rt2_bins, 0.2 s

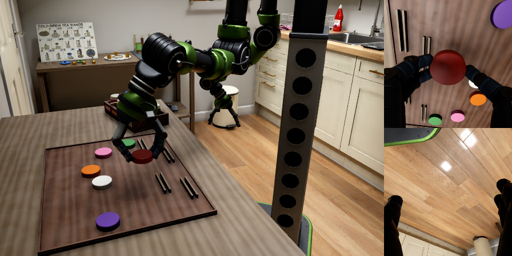R 246 -268 661, -2 -16 -99, 100 -1 -2, 126, tips 0 -75 146, 12 74 147, -12 74 147. L 203 654 942, -3 -1 -100, 72 69 -3, 41, tips 0 30 145, 12 -28 147, -12 -28 147. Base. Camera -155 1281 1308, 32 -86 -39, -94 -35 0

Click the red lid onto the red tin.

0 128 128 128 128 128 128 0 128 128 128 128 128 128 128 128 128 148 89 133 128 130 94 203 128 129 128 128 127 128 128 127 128 128 128 128
